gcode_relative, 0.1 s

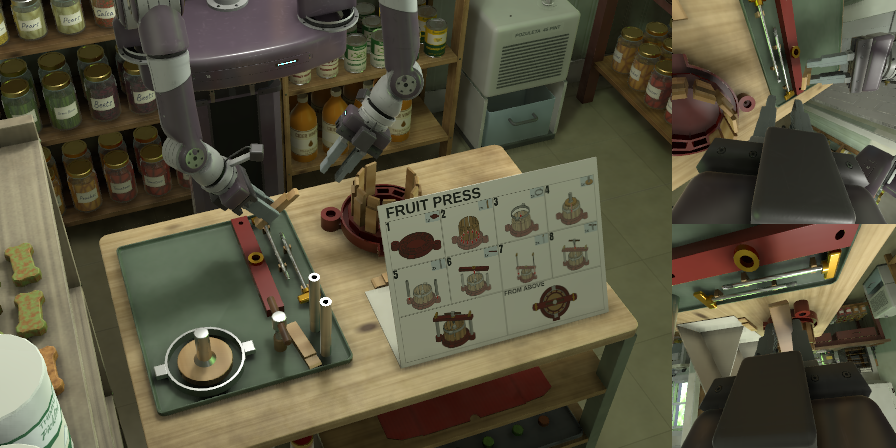R 421 -51 1001, 1 63 -78, -100 -1 -2, 24. L 419 81 1064, 3 -62 -78, -39 -73 57, 24. Base. Camera 1648 -334 2173, -68 23 -69, 32 95 1

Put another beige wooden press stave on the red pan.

T1 G91 G1 X2.6 Y7.8 Z2.6 A1.3 B-0.5 C-0.1 S0.0
T2 G91 G1 X2.6 Y-4.2 Z1.8 A-1.8 B1.2 C1.6 S24.0
